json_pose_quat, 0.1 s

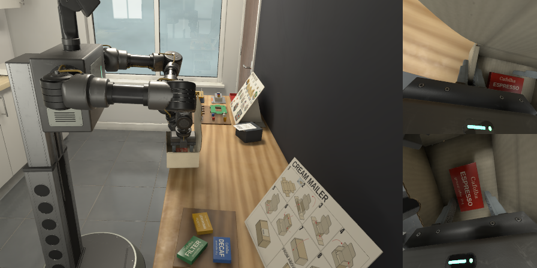R 478 11 77, 0 28 -96, 100 0 0, 66. L 508 143 93, 50 0 -87, 0 -100 0, 9. Base. Camera 397 -1235 746, 12 90 -41, 99 -11 4
{"right": {"position": [0.478, 0.011, 0.077], "rotation": [0.100, -0.701, -0.699, -0.098], "gripper": 0.066}, "left": {"position": [0.508, 0.143, 0.093], "rotation": [0.001, -0.966, 0.000, -0.259], "gripper": 0.009}, "base": [0.000, 0.000, 0.000]}

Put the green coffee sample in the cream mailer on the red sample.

{"right": {"position": [0.478, 0.011, 0.087]}, "left": {"position": [0.507, 0.143, 0.093], "rotation": [0.000, -0.966, 0.000, -0.260], "gripper": 0.000}}
